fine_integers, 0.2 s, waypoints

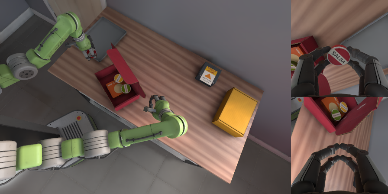R 671 -234 176, 14 62 -77, 58 58 57, 0, tips 19 -6 146, 18 8 147, -18 8 147, -18 -6 147. L 517 224 117, 14 -3 -99, 22 98 1, 40, tips 19 26 146, 18 -30 146, -18 -29 146, -18 26 146. Base. Camera 470 -377 947, 21 23 -95, 86 -51 7
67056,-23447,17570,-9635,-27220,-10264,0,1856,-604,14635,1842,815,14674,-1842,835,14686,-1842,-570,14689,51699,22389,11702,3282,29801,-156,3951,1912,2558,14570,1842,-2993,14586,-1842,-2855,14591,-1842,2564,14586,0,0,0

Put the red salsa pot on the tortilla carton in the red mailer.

67051,-23423,17595,-9673,-27262,-10296,0,1856,-104,14435,1842,-85,14274,-1842,-65,14286,-1842,430,14289,51742,17935,11765,797,30019,-80,2483,1887,1818,14361,1842,-2141,14431,-1842,-1537,14274,-1842,1573,14363,-9,1,3
